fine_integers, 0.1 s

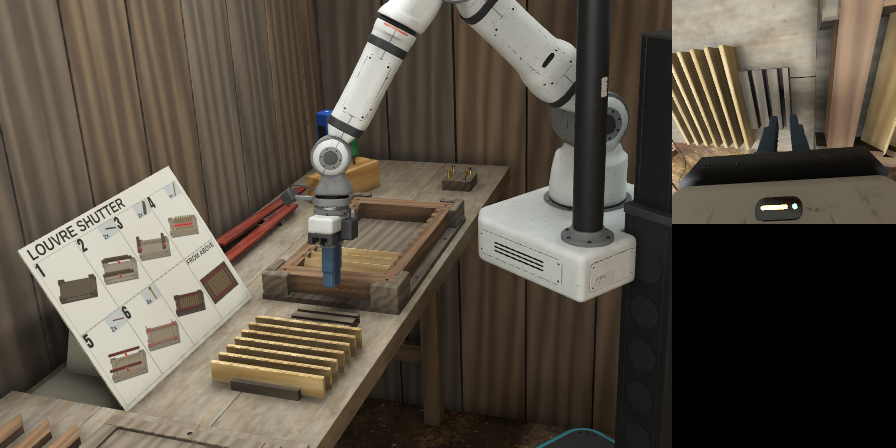R 191 514 81, -11 16 -98, 56 -80 -20, 16. Base. Camera -1087 1289 769, 79 -49 -36, -55 -83 -7
19144,51407,8142,-28147,-8858,898,1574,0,0,0

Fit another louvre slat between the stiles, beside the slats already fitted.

16145,55478,7540,-29143,-9037,379,1574,-1,1,-6
